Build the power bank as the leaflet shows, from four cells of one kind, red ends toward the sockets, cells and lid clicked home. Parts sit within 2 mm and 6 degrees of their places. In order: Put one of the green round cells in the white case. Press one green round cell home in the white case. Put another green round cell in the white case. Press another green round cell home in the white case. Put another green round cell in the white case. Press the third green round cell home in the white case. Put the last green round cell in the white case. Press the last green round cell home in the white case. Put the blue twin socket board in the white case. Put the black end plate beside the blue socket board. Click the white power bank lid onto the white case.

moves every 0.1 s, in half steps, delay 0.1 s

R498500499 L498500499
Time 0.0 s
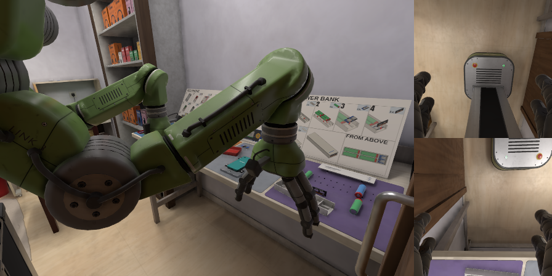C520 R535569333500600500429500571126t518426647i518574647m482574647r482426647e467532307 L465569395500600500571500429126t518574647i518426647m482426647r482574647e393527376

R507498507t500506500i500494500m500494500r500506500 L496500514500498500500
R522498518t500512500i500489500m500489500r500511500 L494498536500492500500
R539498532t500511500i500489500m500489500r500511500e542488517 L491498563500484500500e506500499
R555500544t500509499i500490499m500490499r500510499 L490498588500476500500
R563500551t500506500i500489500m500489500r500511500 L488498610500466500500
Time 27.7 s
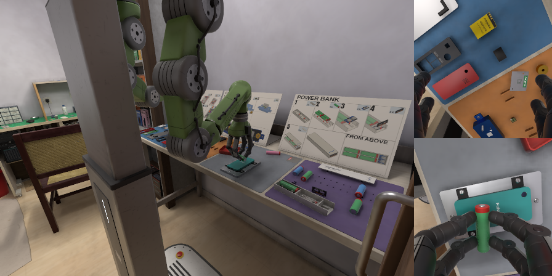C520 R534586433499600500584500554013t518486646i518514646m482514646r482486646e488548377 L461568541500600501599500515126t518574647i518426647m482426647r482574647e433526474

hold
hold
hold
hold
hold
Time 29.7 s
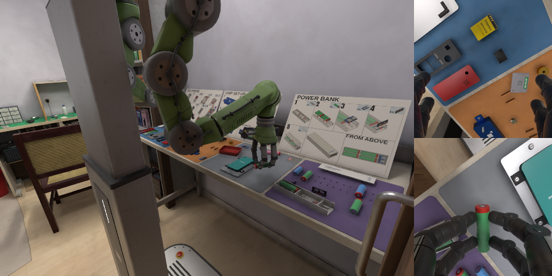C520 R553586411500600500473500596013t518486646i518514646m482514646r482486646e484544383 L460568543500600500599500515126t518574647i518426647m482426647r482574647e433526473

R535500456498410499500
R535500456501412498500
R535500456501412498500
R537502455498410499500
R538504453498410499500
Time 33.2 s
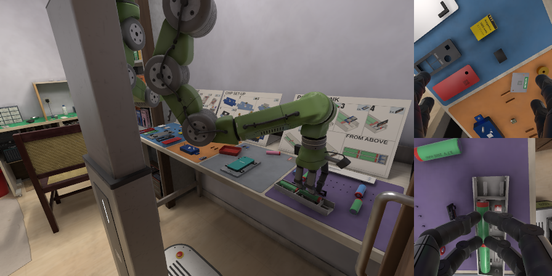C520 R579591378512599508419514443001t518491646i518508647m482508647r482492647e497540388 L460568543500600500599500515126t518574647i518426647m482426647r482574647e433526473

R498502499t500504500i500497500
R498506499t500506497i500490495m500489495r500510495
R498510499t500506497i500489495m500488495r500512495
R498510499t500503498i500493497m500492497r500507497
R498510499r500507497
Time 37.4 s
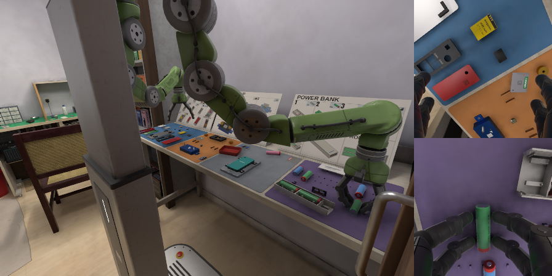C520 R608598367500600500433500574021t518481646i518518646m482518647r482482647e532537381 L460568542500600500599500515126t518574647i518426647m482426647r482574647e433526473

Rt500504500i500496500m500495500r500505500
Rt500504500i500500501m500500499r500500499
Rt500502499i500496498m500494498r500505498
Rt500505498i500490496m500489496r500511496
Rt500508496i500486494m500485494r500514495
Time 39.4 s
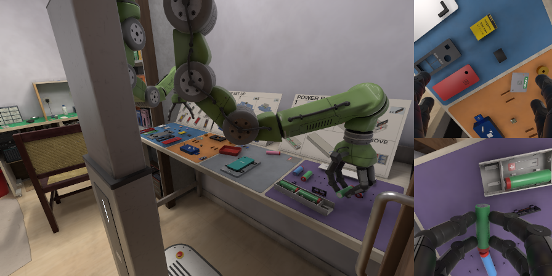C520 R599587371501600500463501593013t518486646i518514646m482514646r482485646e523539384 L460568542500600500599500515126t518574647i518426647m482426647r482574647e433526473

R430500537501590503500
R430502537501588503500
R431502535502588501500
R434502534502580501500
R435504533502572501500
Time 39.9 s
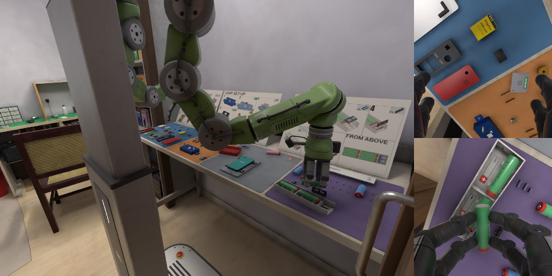C520 R581587382501600500542500591013t518486646i518514646m482514646r482485646e506544387 L460568543500600500599500515126t518574647i518426647m482426647r482574647e433526473

R441506531502558501500
R447508528502546501500
R462514519501528503500
R478518510501514503500
R491512504502506501500
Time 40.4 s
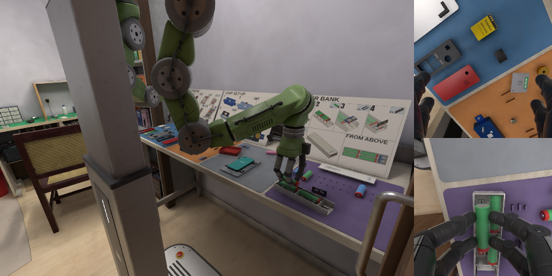C520 R566589389500600500580500560013t518486646i518514646m482514646r482485646e492546388 L460568543500600500599500515126t518574647i518426647m482426647r482574647e433526473

hold
R499500497
hold
hold
hold
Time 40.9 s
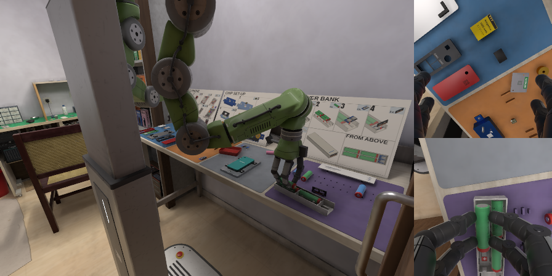C520 R565591390500600500582500558013t518486646i518514646m482514646r482485646e491547388 L460568543500600500599500515126t518574647i518426647m482426647r482574647e433526473

hold
R499500497
hold
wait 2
R499506502495500504500
R499514502493500507500
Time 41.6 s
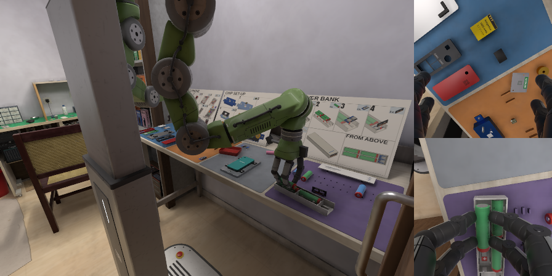C520 R565591390500600500582500558013t518486646i518514646m482514646r482485646e491547388 L460568543500600500599500515126t518574647i518426647m482426647r482574647e433526473

R500514500496500507500
R501510498t500506498i500491497m500490497r500510496
R500504500t500502499i500497499m500497499r500504499
R498502499t500499500i500501500m500501500r500499500
Rt500499500i500501500
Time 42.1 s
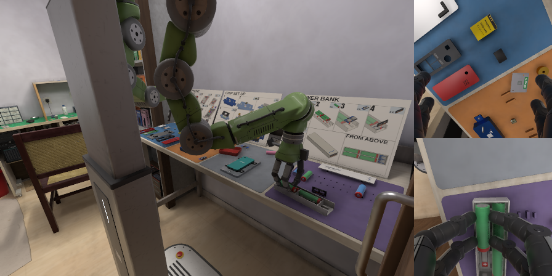C520 R566594390495600497582505558014t518485646i518515646m482515647r482485647e493547388 L460568543500600500599500515126t518574647i518426647m482426647r482574647e433526473

R498496499499500502500t500498500i500502500m500501500r500498500
R500492500493500507500m500502500r500498500
R502490501490500513500t500502500i500498500m500497500r500503500
R503486502494500510500t500504500i500496500m500495500r500505500
R503484502r500505500
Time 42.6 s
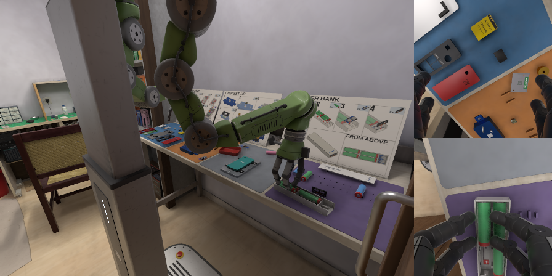C520 R566592390490599492581513557016t518484646i518516646m482515647r482485647e496546388 L460568543500600500599500515126t518574647i518426647m482426647r482574647e433526473

R500490500t500504501i500496501m500494500r500505500
Rt500504501i500496501m500494500r500505500
Rt500505500i500495500m500494500r500505500
Rt500506500i500494500m500495500r500506500
Rt500502499i500498499m500498499r500502499
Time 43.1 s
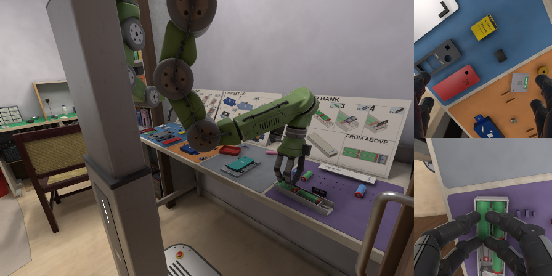C520 R566591391489599492581514557002t518491647i518509647m482507647r482492647e498545388 L460568543500600500599500515126t518574647i518426647m482426647r482574647e433526473

R498504499t500507497i500490495m500489495r500510495
R498506499t500514493i500479489m500478488r500521489
R498508499t500521489i500470482m500469481r500531482
R499508497t500515492i500478488m500477487r500523487
R497510498t500507497i500488495m500487494r500513494
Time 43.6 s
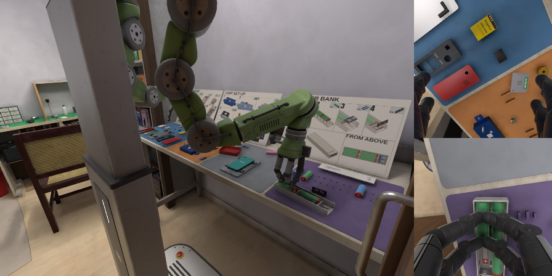C520 R566592391489599492581514557000t518495646i518505645m482504646r482495646e498545388 L460568543500600500599500515126t518574647i518426647m482426647r482574647e433526473

R497514498t500500499i500497499m500496498r500504498
R497518498i500497499m500496498r500503498
R497518498i500497499m500496498
R496512500m500496498
hold
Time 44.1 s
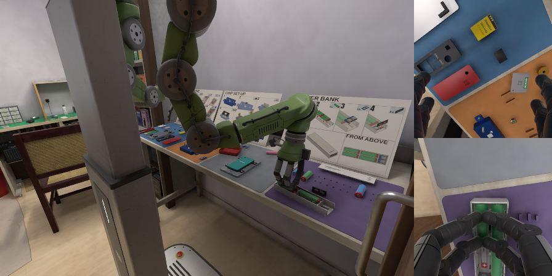C520 R566595391489599492581513557000t518493646i518506646m482505646r482493646e498546388 L460568543500600500599500515126t518574647i518426647m482426647r482574647e433526473

Rr500504499
hold
R497508498
R497490498m500497499
R498470499502494501500t500502499i500498499
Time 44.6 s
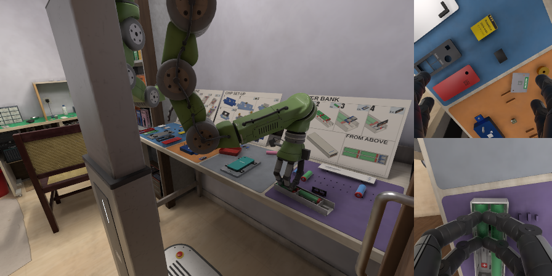C520 R566595391489599492581514557000t518493646i518506646m482505646r482493646e498546388 L460568543500600500599500515126t518574647i518426647m482426647r482574647e433526473

R517464511503470499500t500498500i500502500m500502500r500499500
R535474524504442498500t500491500i500510500m500511500r500491500
R541486528505424496500t500486501i500515501m500516501r500485501e526484504 Le500502500
R543492529505416496500m500514501
R541496528508414495500t500494500m500508500
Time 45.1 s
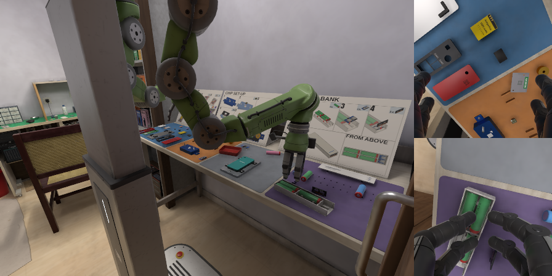C520 R573588396494599491548511587019t518482646i518517647m482517647r482483646e502543389 L460568543500600500599500515126t518574647i518426647m482426647r482574647e433526473

R538498526508412498500t500499500m500502500r500498500
R536498525508414498500
R536498525507416500500i500499500
R536498522507424500500r500501500
R534500521506432501500m500499500
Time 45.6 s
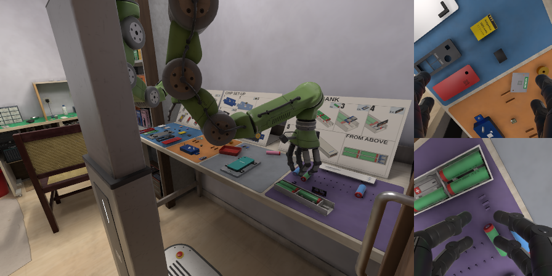C520 R584588403501600496471504596026t518479647i518521647m482521647r482478647e509542391 L460568543500600500599500515126t518574647i518426647m482426647r482574647e433526473

R532504520506444501500t500501500r500501500
R528506520504454500500m500499500r500501500
R519510514503470499500
R513512510502482501500
R507508504
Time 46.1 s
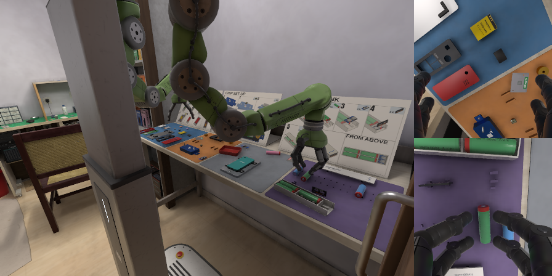C520 R592591408500600500434500575024t518480647i518520647m482520647r482480647e517540392 L460568543500600500599500515126t518574647i518426647m482426647r482574647e433526473

hold
hold
hold
R500512504501500498500e502516501
R502526508
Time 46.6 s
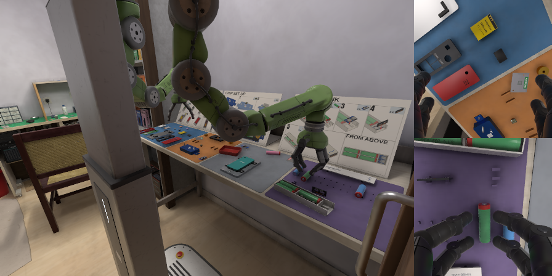C520 R593591409500600500433500574024t518480647i518520647m482520647r482480647e518540393 L460568543500600500599500515126t518574647i518426647m482426647r482574647e433526473

R501528506
R501522503
R498514499
R498506499t500503500i500496500m500497500r500503500
R498502499t500505500i500494500m500495500r500505500
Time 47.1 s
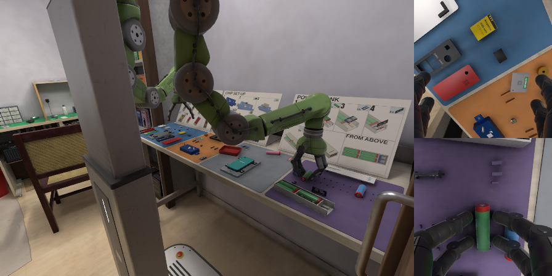C520 R593598410500600500433500574024t518480647i518520647m482520647r482480647e518543393 L460568543500600500599500515126t518574647i518426647m482426647r482574647e433527474

R498502499t500505500i500494500m500495500r500505500
Rt500505500i500494500m500495500r500505500
Rt500500499i500499499m500495500r500503500
Rt500503499i500494498m500496499r500504499
Rt500506497i500489495m500492496r500509496
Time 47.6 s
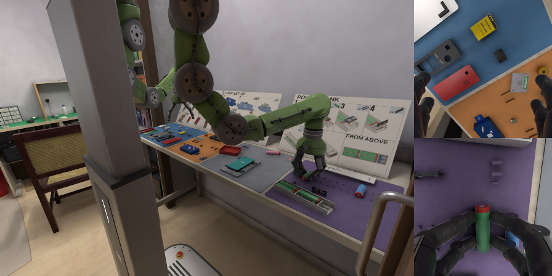C520 R593598410500600500433500574016t518484647i518516647m482515647r482484647e518543393 L460568543500600500599500515126t518574647i518426647m482426647r482574647e433527474

Rt500510496i500485494m500487494r500514494
hold
R498496499
R498476499t500509497
R496456495500494500500i500487495
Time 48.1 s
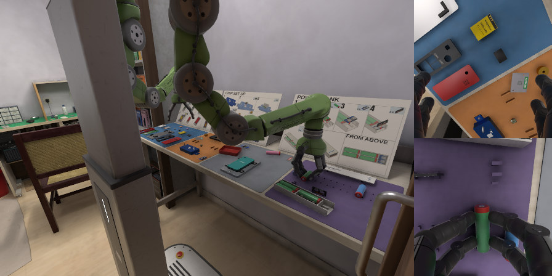C520 R593598410500600500433500574013t518485646i518514646m482514646r482485647e518543393 L460568543500600500599500515126t518574647i518426647m482426647r482574647e433527474

R484452473500468500500
R472460447500438500500
R466476434500420500500
R465490431499412502500
R466498434499410502500
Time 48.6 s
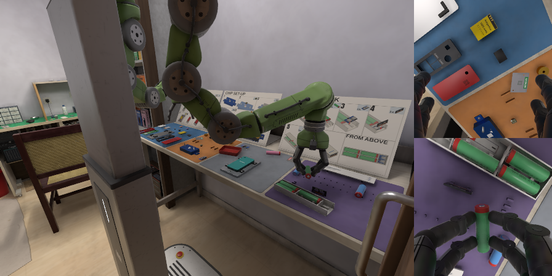C520 R588588399501600501406500535013t518485646i518514646m482514646r482485647e513541390 L460568543500600500599500515126t518574647i518426647m482426647r482574647e433527474

R467500435498410499500
R468500438498416499500
R468500442499426502500
R472502447499438502500
R474506451498450499500
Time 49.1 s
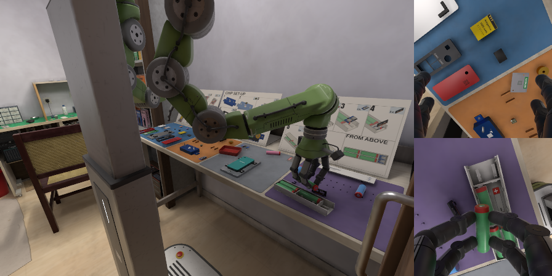C520 R579588383500600501408500461013t518485646i518514646m482514646r482485647e504538388 L460568543500600500599500515126t518574647i518426647m482426647r482574647e433527474

R481512462498468499500
R486514477500484500500
R493510489500492500500
hold
hold
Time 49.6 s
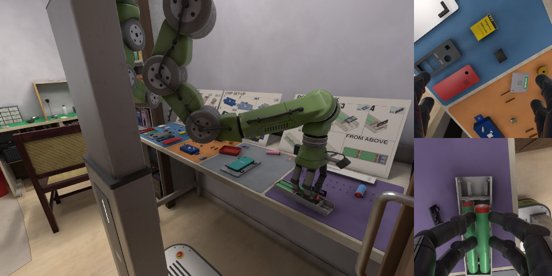C520 R576591376500600501418501442013t518485646i518514646m482514646r482485647e500538388 L460568543500600500599500515126t518574647i518426647m482426647r482574647e433527474

hold
R498506499495502504500
R498512499492502509500
R498512499
R498508499t500507498i500490497m500491497r500511496
R498504499500500500500t500502499i500497499m500497499r500504499
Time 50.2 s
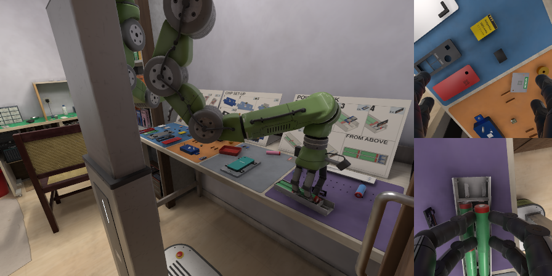C520 R576593376496600497418495443013t518485646i518514646m482514646r482485647e502538387 L460568543500600500599500515126t518574647i518426647m482426647r482574647e433527474

R498500499t500499500i500501500m500501500r500499500
Rt500499500m500501500r500499500
R498498499499500502500t500498500i500502500m500502500r500498500
R502492501495500509500
R503488502492500514500t500503500i500496500m500497500r500504500
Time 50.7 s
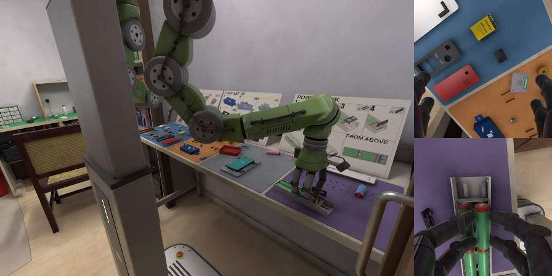C520 R575594376495600496418494443016t518483647i518516647m482516646r482484647e502538387 L460568543500600500599500515126t518574647i518426647m482426647r482574647e433527474

R503486502494498510500t500505500i500494500m500495500r500506500
R502486501t500505500
R500490500499500502500t500505500i500494500m500495500r500506500
Rt500505500i500494500m500495500r500506500
Rt500505500i500494500m500495500r500506500
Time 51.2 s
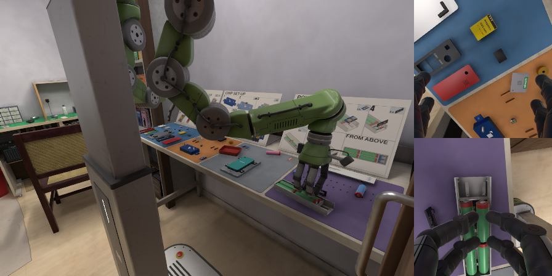C520 R576591376489599492419486443006t518488647i518510647m482512647r482489647e507536387 L460568543500600500599500515126t518574647i518426647m482426647r482574647e433527474

Rt500505500m500495500r500505499
R499500497t500502499i500496498m500497499r500504498
R499504497t500510495i500485492m500486493r500515493
R498506499t500505498i500492497m500494497r500507497
R498508499
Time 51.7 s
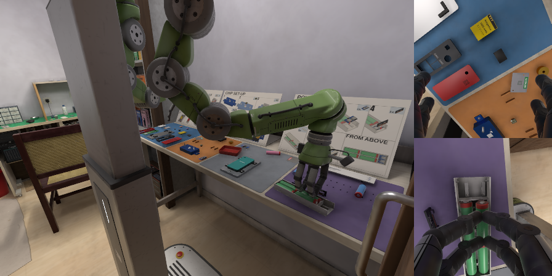C520 R576591376488599492419486443000t518493646i518505647m482507646r482495646e507536387 L460568543500600500599500515126t518574647i518426647m482426647r482574647e433527474

R498508499t500504499m500495498r500506498
R498510499
R497514498t500504498i500494497m500495498r500506498
R496518500t500503498
R496520500r500505497
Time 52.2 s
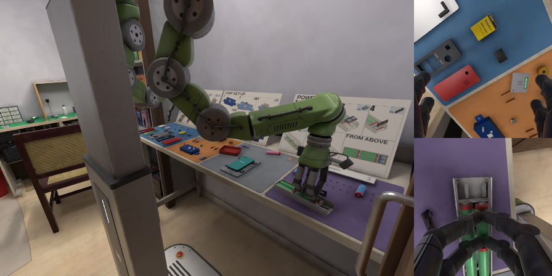C520 R576593376489599491419486443000t518493647i518505647m482507646r482495647e507537387 L460568543500600500599500515126t518574647i518426647m482426647r482574647e433527474

Rm500495498
Rr500505498
Rr500505498
Rm500496498
R496510500503500499500
R496496500506500494500i500495498
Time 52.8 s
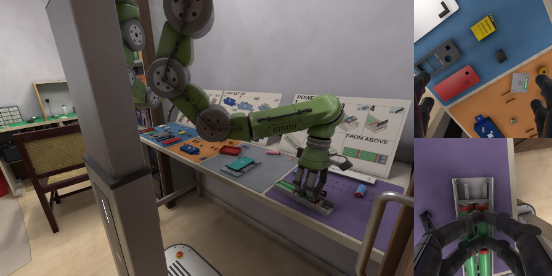C520 R576594376489599491419486443000t518493646i518506646m482507646r482495646e507537387 L460568543500600500599500515126t518574647i518426647m482426647r482574647e433527474

R494478499509500489500
R498462496511500486500t500502498i500495498
R495458497511500486500r500504498
R497474498506500490500
R498490499t500503499
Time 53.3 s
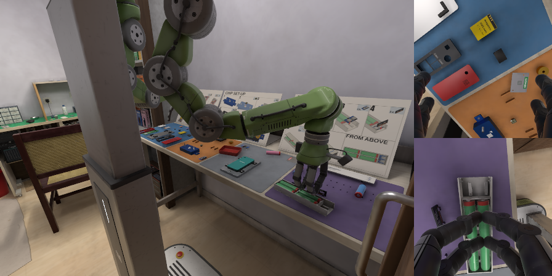C520 R576588376499600499418498443000t518493646i518505646m482507646r482495646e501537387 L460568543500600500599500515126t518574647i518426647m482426647r482574647e433527474

Rt500503499
hold
hold
R498500499
Rt500499501i500499500m500501500r500501500
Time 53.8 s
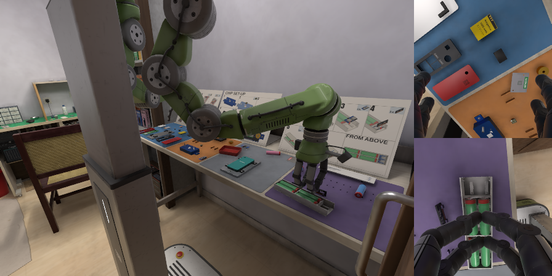C520 R576587376500600500418500443000t518492646i518505646m482507646r482494646e501537387 L460568543500600500599500515126t518574647i518426647m482426647r482574647e433527474

Rt500482506i500517505m500517505r500483505
Rt500461507i500539507m500543507r500456507
Rt500448502i500559502m500550503r500448503
Rt500454495m500542498r500451496
Rt500472494i500534493m500532493r500467493
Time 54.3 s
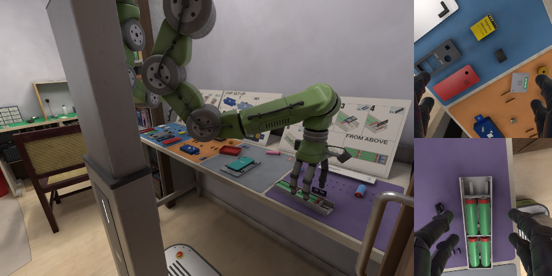C520 R576587376500600500418500443090t519446652i518551653m482551653r482450653e501537387 L460568543500600500599500515126t518574647i518426647m482426647r482574647e433527474

Rt500486496m500519495
Rt500494498
Rt500498499m500503499r500498499
R495498511500502500500t500507499i500495499m500494499r500506499
R490496531500506500500t500513500i500488500m500488500r500512500
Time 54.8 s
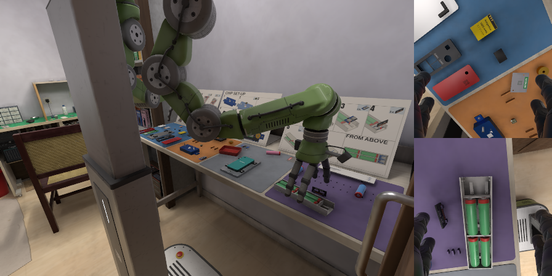C520 R576587376500600500418500443126t519425647i518574647m482574647r482426647e501537387 L460568543500600500599500515126t518574647i518426647m482426647r482574647e433527474

R486494557500512500500t500512499m500489499r500511499
R482492583502520501500t500509500i500490499m500490499r500511500
R475492602502526501500t500506500i500490499m500490499r500512500
R468492612502532501500t500505500i500489500m500489500r500512500
R463492613501538498500t500505500i500488500m500488500r500512500
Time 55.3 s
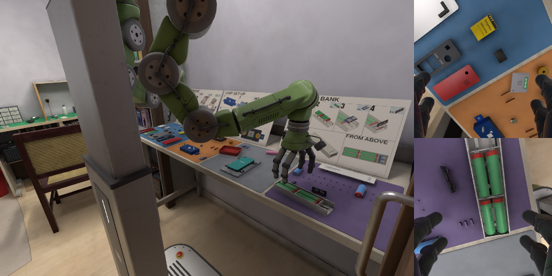C520 R571586397500600499409500458098t518442647i518556647m482556646r482445647e497538388 L460568543500600500599500515126t518574647i518426647m482426647r482574647e433527474

R457494612503542499500t500506500i500488498m500488497r500512496
R449496609502544501500t500508500i500488494m500488493r500512491
R441498607502546501500t500509500i500487487m500487487r500513485
R432498602503548502500t500509497i500488486m500488487r500511488
R425498595504550500500t500509493i500490490m500489491r500511493
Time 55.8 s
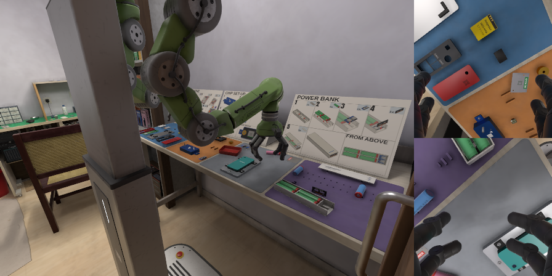C520 R558585426501600498400501496065t518454647i518535637m482535637r482466635e495540387 L460568543500600500599500515126t518574647i518426647m482426647r482574647e433527474

R416500589503550499500t500509490i500490496m500490496r500510498
R409500582503548502500t500512487i500490499m500490499r500511499
R404502575503548502500t500511491i500495500m500495500r500505500
R399508569503546502500t500508495i500495500m500495500r500505500
R395516560503544502500t500506499i500496500m500496500
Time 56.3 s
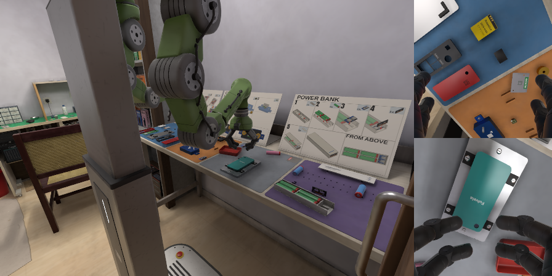C520 R535585449501600499408501540035t518471631i518522631m482522631r482479631e495544387 L460568543500600500599500515126t518574647i518426647m482426647r482574647e433527474

R393522551501542503500t500505500
R396526542501536503500t500507500
R403528534503530502500t500503499i500498499m500498499r500503499
R418526527503522502500t500506497i500491496m500491496r500509496
R430522522502516504500t500501500i500499500m500499500r500501500
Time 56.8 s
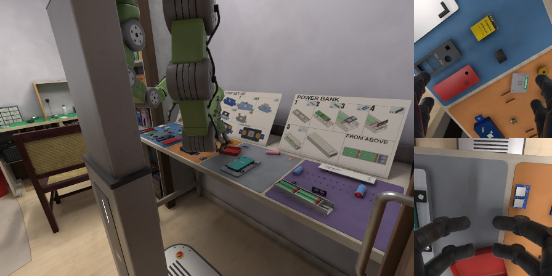C520 R508592461501600499427501568023t518479630i518518630m482517630r482483630e496548388 L460568543500600500599500515126t518574647i518426647m482426647r482574647e433527474

R446516516501512503500t500505499i500494498m500495498r500505498
R462512512502508501500t500501501i500504502m500505502r500495502
R476508509t500500501
hold
R497498498
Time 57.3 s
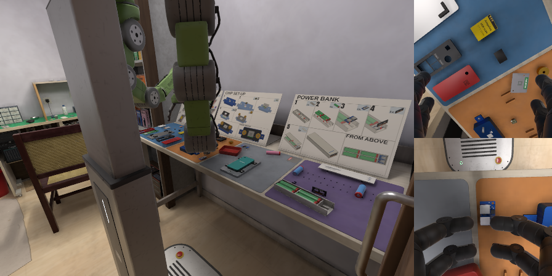C520 R497596465501600500432501573018t518482630i518517630m482517630r482483630e496549390 L460569543500600500599500515126t518574647i518426647m482426647r482574647e433527474

hold
hold
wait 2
R501500498
hold
R501498498
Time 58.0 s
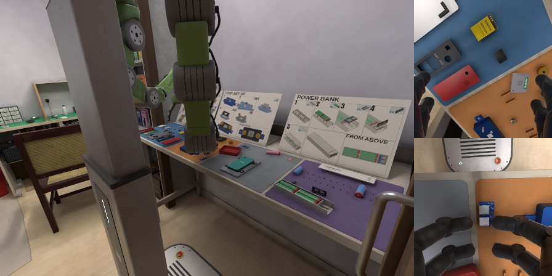C520 R497595465500600500432500573020t518482631i518518630m482518630r482482630e496549390 L460568543500600500599500515126t518574647i518426647m482426647r482574647e433527474

hold
hold
R501514503
R502528508
R501530506
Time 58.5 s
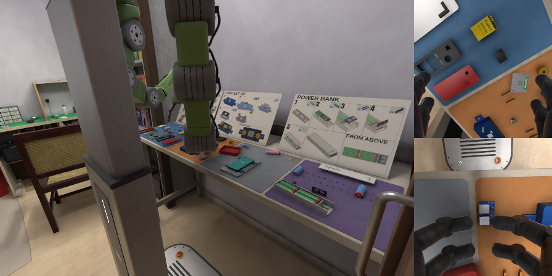C520 R497596466500600500432500573020t518482631i518518630m482518630r482482630e496549390 L460568543500600500599500515126t518574647i518426647m482426647r482574647e433527474

R500522500
R499514497
R501506498t500504500i500497500m500498500r500503500
R499504497t500507500i500495500m500495500r500505500
hold
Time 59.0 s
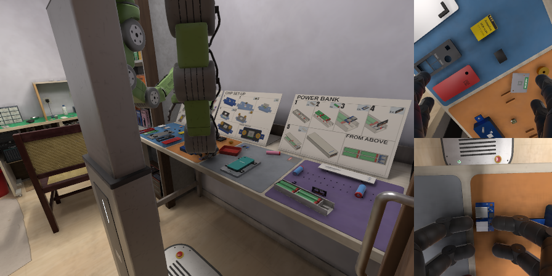C520 R498602467500600500432500573018t518483631i518517630m482518630r482483630e496550390 L460568543500600500599500515126t518574647i518426647m482426647r482574647e433527474

Rt500504500i500495500m500495500r500505500
Rt500503500i500495500m500495500r500505500
Rt500498500i500500499m500495500r500505500
Ri500500499m500495500r500505500
Rm500495500r500505500
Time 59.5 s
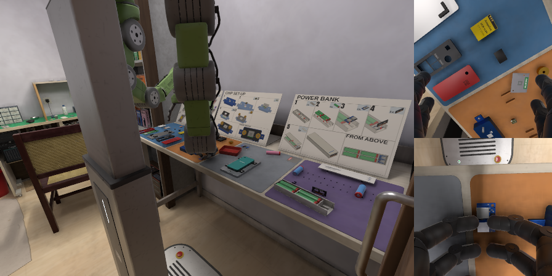C520 R497602467500600500432500573009t518488631i518513631m482510630r482490631e496550390 L460568543500600500599500515126t518574647i518426647m482426647r482574647e433527474

Rm500495500r500504500
Rt500503498i500497499m500498498r500502498
Rt500503500i500498501m500497500r500502500
Rt500506500i500496500
Rt500502500i500498499m500497499r500503499
Rt500502498i500495497m500495497r500505497
